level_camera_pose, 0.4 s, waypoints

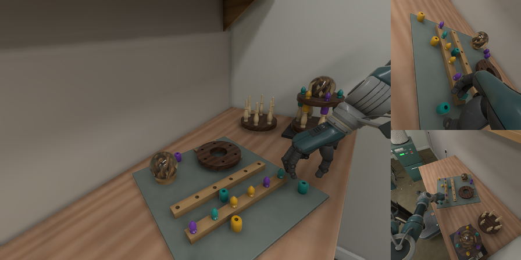R 261 346 396, 0 100 0, -99 0 16, 46, tips 15 16 124, 23 77 125, 6 77 125, -10 40 66, -22 39 59. Base. Camera 421, -4 44 90, 100 9 0
R565587349500600500401500516046t500500500i500500500m500500500r500500500l500500500 B500500500

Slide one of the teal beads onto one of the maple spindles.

R565588349500600500401500516046l500501500
